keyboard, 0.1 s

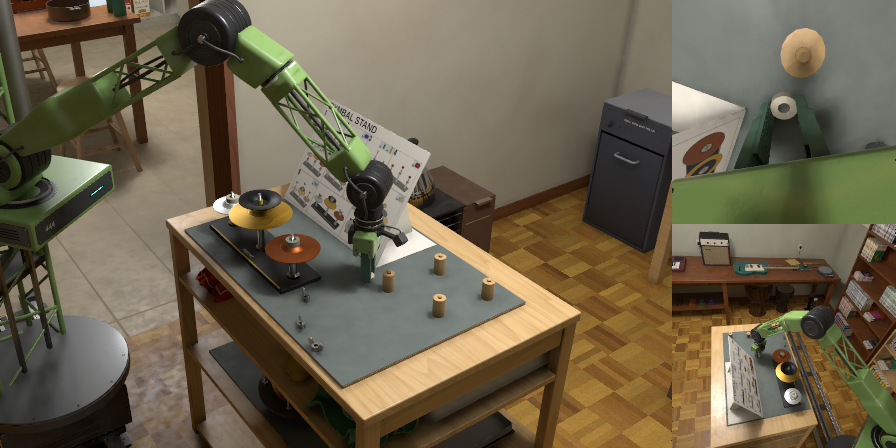R 79 1030 1530, 0 100 0, -27 0 -96, 29. Base. Camera 1805, 0 50 87, 100 0 0

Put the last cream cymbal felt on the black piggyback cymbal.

> a2 r11 w1 x10
